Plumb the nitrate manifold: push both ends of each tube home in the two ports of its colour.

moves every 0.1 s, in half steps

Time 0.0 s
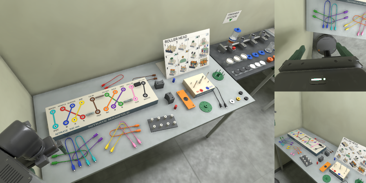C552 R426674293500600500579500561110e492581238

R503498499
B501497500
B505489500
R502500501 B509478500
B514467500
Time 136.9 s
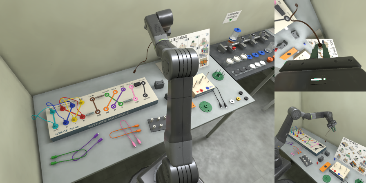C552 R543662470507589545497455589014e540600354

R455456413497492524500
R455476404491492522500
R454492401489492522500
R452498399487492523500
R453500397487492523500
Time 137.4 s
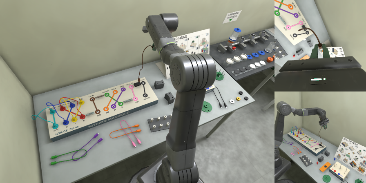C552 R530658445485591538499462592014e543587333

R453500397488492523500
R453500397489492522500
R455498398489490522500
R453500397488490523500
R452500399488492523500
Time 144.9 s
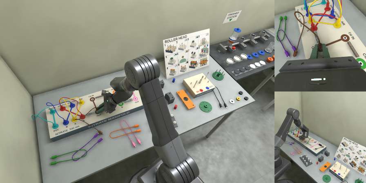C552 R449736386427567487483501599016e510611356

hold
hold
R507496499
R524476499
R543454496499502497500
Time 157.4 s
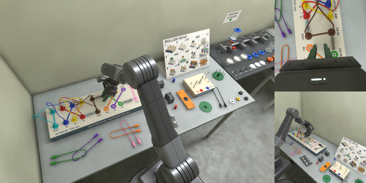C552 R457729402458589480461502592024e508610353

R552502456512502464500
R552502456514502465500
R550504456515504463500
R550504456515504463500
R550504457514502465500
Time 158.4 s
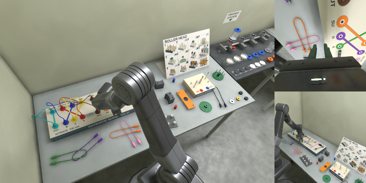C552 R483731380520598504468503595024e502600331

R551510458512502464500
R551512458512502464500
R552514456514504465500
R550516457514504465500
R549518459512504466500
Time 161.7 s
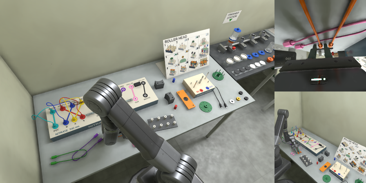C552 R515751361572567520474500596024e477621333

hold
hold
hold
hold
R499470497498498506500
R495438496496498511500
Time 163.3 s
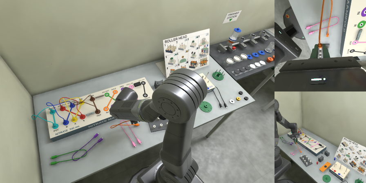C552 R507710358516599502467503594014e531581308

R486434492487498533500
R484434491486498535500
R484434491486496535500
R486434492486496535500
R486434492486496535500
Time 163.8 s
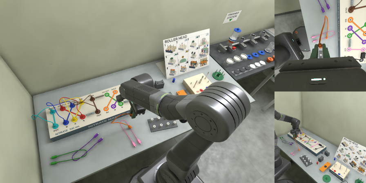C552 R503692356483598490463503593014e547578296

R483434493486498535500
R483434493487498533500
R481438493487496533500
R471448491486496535500
R460466492486498535500
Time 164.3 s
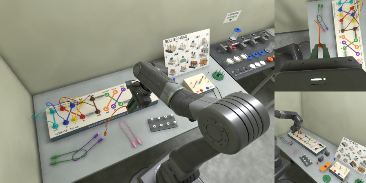C552 R498676354455587479460501592014e552578290

R457518500489498528500
R459572510493498519500
R464594524496500511500
R467594539499500504500
R469584554
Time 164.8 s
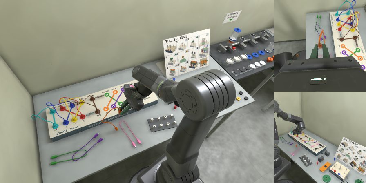C552 R487691359440574472458501591014e541581312

R470576568
R472566579
R474558585
R476554587
R474556585
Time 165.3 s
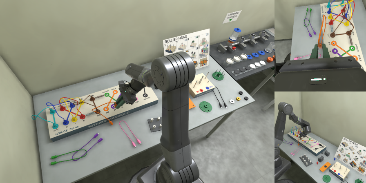C552 R480708378440575471458501591014e529593339

R473564578
R471572566
R460576536
R450572506
R445546486
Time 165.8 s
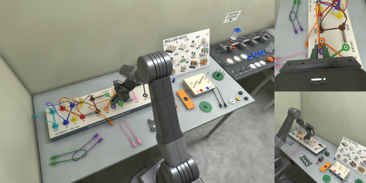C552 R471727395440575471458501591014e519609358

R452518481
R472502484
hold
R501498498
hold
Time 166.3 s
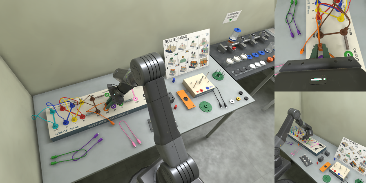C552 R462732392440575472458500591014e515610357

hold
hold
hold
hold
hold
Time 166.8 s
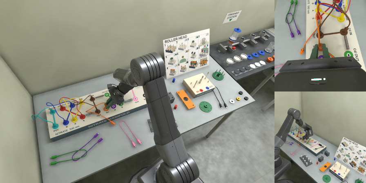C552 R462732392440575472458500591014e515610357

hold
hold
hold
R498498499
R496498499
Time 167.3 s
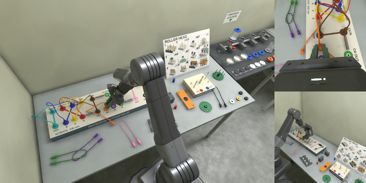C552 R462732392440575472458500591014e515610357

R496504499
R498510499
R501516498
R501520498
R501524498
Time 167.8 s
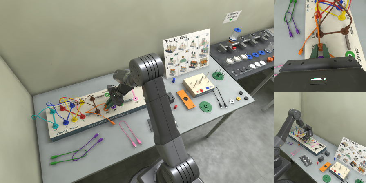C552 R462735392439574472458500591014e514612359

R501530498
R501536498
R501540498
R499538497
R501530498
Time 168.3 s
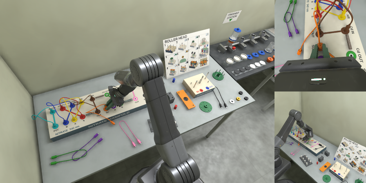C552 R462736392437573471458500591014e513614361

R499512497
R499496497
R501492498
R501492498
hold
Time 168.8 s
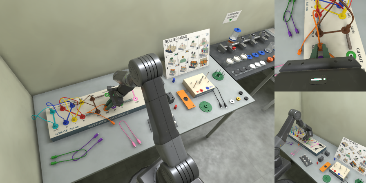C552 R462736392440575472458501591014e513613359

hold
hold
R501494498
R501498498499500502510
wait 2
R501498498500500500500
hold
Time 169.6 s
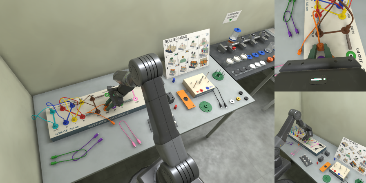C552 R462736392440575472458500591024e513613360

hold
R504496500
R521476502501500498500
R538452502504500495500
R544442492512496487500
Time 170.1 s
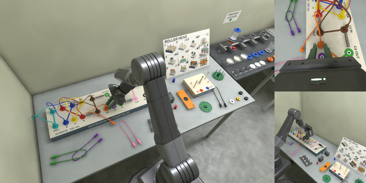C552 R466731393441576473458500591024e516609357

R544442477518494477500
R540446464520494471500
R538450459521494470500
R533454455521494470500
R528456451521494470500
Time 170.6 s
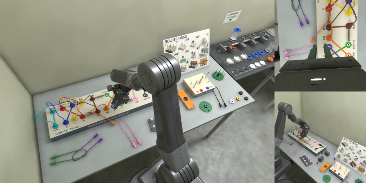C552 R477717384464592485453495588024e521593335

R520460445521492470500
R509466441520492471500
R492478439520494471500
R476488436520494471500
R461500441522494472500
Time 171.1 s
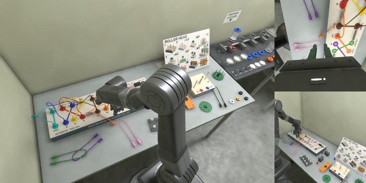C552 R477709370489599501446493584024e522585314

R454510449522494472500
R452518455520494471500
R450524458520494471500
R454530460520494471500
R458534459520494471500
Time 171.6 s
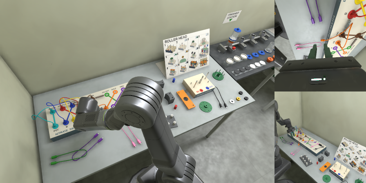C552 R463715356518596522438493579024e504591308

R463540459520494471500
R469546459520494471500
R475552462519494473500
R480556464519494473500
R485556468519494473500
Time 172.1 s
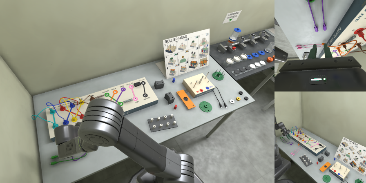C552 R454726346539583539433496574024e480606300

R490556470519494473500
R495550474515494478500
R497538481510496485500
R500520489
R503506497
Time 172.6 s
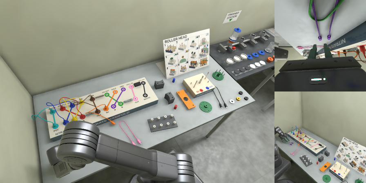C552 R452739339553567552429500571024e465622294

hold
R502498501500500500500
hold
hold
hold
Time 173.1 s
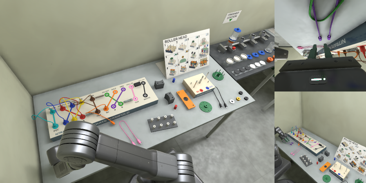C552 R452740339553567552429500571024e465622294

R516512513
R528526526500498500500
R531536530
R525540523
R514534512
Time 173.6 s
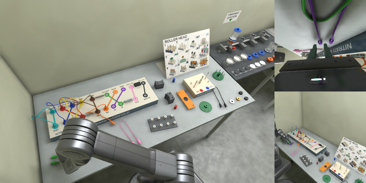C552 R458748345552567553429500570024e463625298

R507524505
R502512501
hold
hold
R503498499502500501476
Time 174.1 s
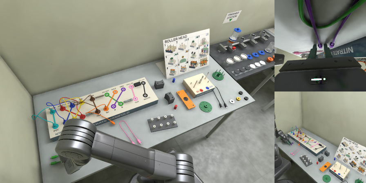C552 R458751345552567553429500570024e461628299

hold
hold
hold
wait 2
R502498501
hold
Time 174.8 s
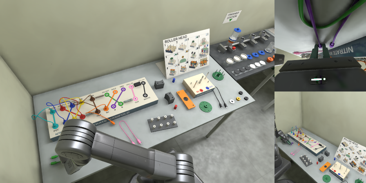C552 R458751345552567553429500570014e461628298

hold
hold
R503466499
R504432500
R507408499
R507398499497500501500
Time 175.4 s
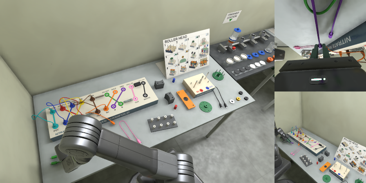C552 R458738345552567553429500570014e468619298

R499394493497500503500
R489394489495502507500
R479396483491504511500
R473398481487504516500
R469402476485504520500
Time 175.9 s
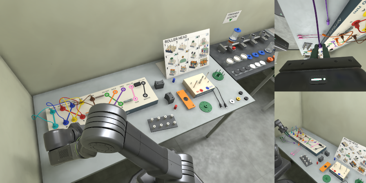C552 R454710342546575547430498571014e487600295

R465404475484506524500
R461404473484506524500
R461402473482506523500
R463402474482506523500
R466402478484506524500
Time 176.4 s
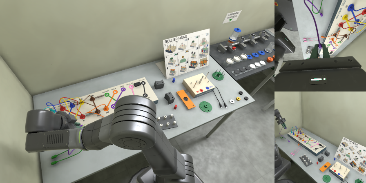C552 R443683335530590532435495576014e505589294

R471400480484504524500
R478398480482504523500
R488396487482506523500
R500398494482506523500
R524416505485504520500
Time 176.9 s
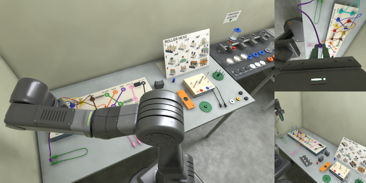C552 R437656330510598516440493580014e519583294

R540440514489504517500
R538462513490504513500
R526476510494502509500
R513488505
hold
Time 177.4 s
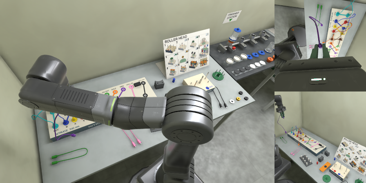C552 R444646333499600509443492582014e531580294

hold
hold
hold
hold
hold
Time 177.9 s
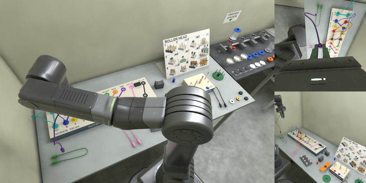C552 R444646333499600509443492582014e531580294

hold
hold
hold
hold
hold
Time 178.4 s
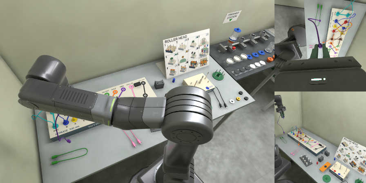C552 R444646333499600509443492582014e531580294

hold
hold
hold
hold
hold
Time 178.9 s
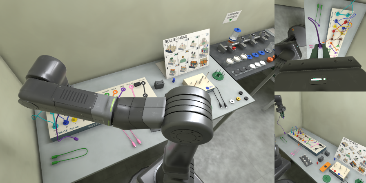C552 R444646333499600509443492582014e531580294

hold
hold
hold
hold
hold
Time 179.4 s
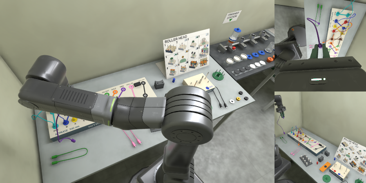C552 R444646333499600509443492582014e531580294

hold
hold
hold
hold
hold
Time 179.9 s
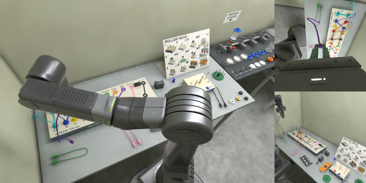C552 R444646333499600509443492582014e531580294

hold
hold
hold
hold
hold
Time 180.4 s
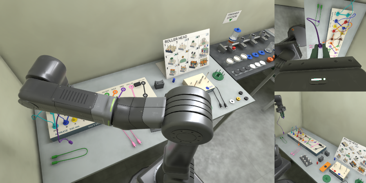C552 R444646333499600509443492582014e531580294

hold
hold
hold
hold
hold
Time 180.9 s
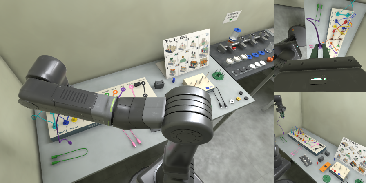C552 R444646333499600509443492582014e531580294

hold
hold
R526498510497500503500
R551498523496502505500
R564496528494502509500
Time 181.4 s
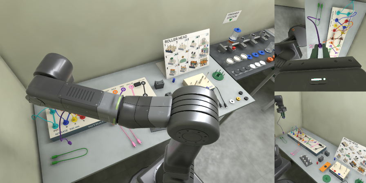C552 R449646335498600507443493582014e536579294

R564498528491502511500
R562500527490504515500
R562500527490504515500
R562498527490504515500
R560498527487504516500
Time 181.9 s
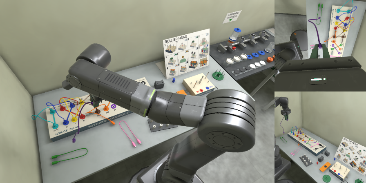C552 R466646342484599498447493584014e551578291

R560498527487504516500
R562500527490504515500
R562500527490504515500
R560502527487504516500
R558508528487504516500
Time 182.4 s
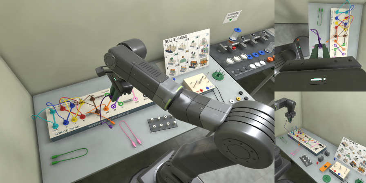C552 R482646349469595489451494587014e559578284

R558516528490504515500
R552526527490504515500
R546536525488502514500
R534548522488502514500
R525558519490504515500
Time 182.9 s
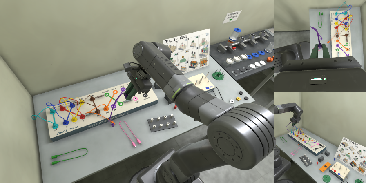C552 R496653356455587480454497589014e555578284

R516562515489504517500
R506564511488504514500
R498568510488504513500
R494568509492502510500
R494568510495502507500
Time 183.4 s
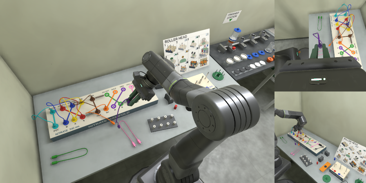C552 R498672360441576472458500591014e549578298

R491568511499502504500
R491566516
R491564522
R490562530
R488558536
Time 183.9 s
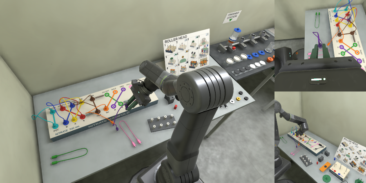C552 R496689364440575472458501591014e543581315

R488554540
R486550544
R486546550
R485540554
R484538556
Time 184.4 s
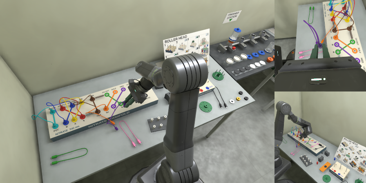C552 R492704379440575472458501591014e536589335

R484536556
R485536554
R485538554
R485542552
R483546547
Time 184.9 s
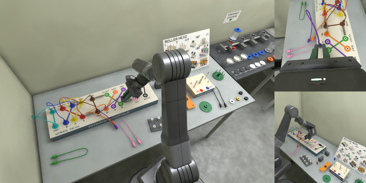C552 R488715395440575472458501591014e531599351

R481552536
R479556524
R469554507
R458544492
R452528481
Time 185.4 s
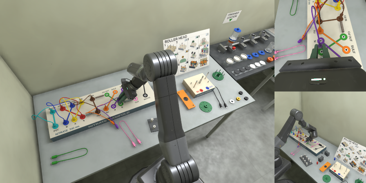C552 R480730400440575472458501591014e525609361

R455512478
R474502485
R491498494
hold
hold
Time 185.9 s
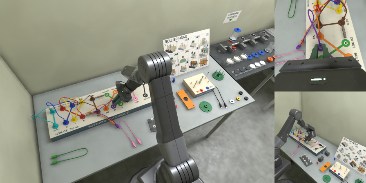C552 R474732397440575472459500591014e521610361

hold
hold
hold
hold
hold
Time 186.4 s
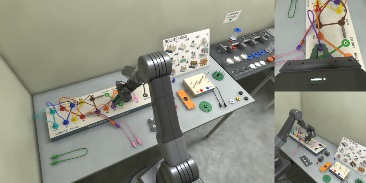C552 R474732397440575472459500591014e521610361

hold
hold
hold
hold
hold
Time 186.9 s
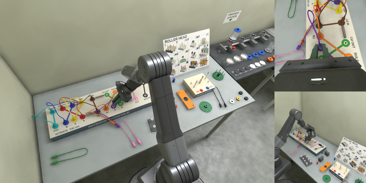C552 R474731397440575472459500591014e521610361

hold
hold
hold
R497498497
R494500498
